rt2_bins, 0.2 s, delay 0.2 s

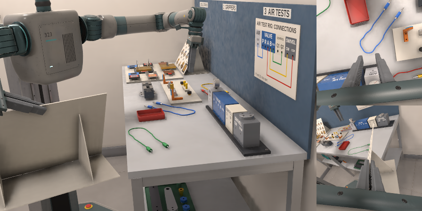R 524 -424 1163, 14 86 -49, 76 -41 -50, 3. L 488 478 1085, -12 -10 -99, -63 78 -1, 34. Base. Camera 1332 -977 1450, -56 77 -31, 82 57 -6

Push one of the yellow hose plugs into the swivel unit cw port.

0 128 128 128 128 128 128 255 124 160 113 121 134 172 187 128 128 128
